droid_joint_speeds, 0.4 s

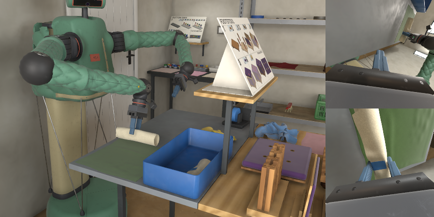R joints 90 55 -110 130 71 -94 74, 567 -277 865, 2 -34 -94, 5 -94 34, 41. L joints 98 71 -117 131 -58 36 31, 543 187 939, -3 -77 -64, -2 -64 77, 0. Torso joints 664. Base. Camera 1311 -1423 1385, -44 85 -28, 88 47 2

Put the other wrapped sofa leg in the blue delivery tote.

[0.19, 0.16, -0.01, 0.09, 0.02, 0.02, -0.52, 0.72, 0.01, 0.00, 0.00, 0.00, 0.00, 0.01, 0.01, 1.00, -0.006, 0.000, 0.000, 0.000]
